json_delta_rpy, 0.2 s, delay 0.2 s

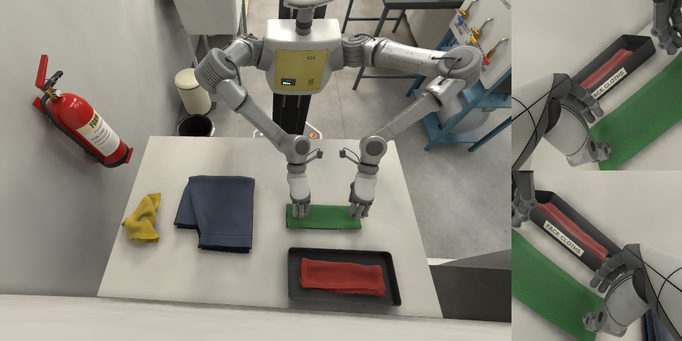R 720 0 76, 17 2 -99, 98 12 17, 40, tips 14 23 134, 25 78 135, 7 79 135, -11 79 131. L 714 185 75, 16 -1 -99, -98 12 -16, 40, tips 14 -23 134, 25 -79 135, 6 -78 135, -12 -79 132. Base. Camera 1043 -111 919, -48 -7 -87, -6 100 -4

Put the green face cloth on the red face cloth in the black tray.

{"right": {"position": {"x": 0.6, "y": -0.1, "z": -18.2}}, "left": {"position": {"x": 0.2, "y": 0.1, "z": -18.4}}}
